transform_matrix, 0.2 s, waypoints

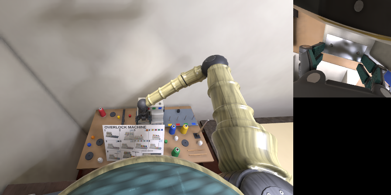R 632 -108 91, 0 0 -100, -17 -98 0, 99. Base. Head -13 46. Camera 129 -19 922, 68 -16 -72, -22 -97 0
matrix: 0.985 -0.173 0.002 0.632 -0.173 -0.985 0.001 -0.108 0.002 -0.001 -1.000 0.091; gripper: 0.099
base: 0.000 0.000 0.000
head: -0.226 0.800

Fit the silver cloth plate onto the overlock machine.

matrix: 0.985 -0.173 0.002 0.631 -0.173 -0.985 0.001 -0.108 0.002 -0.002 -1.000 0.090; gripper: 0.112
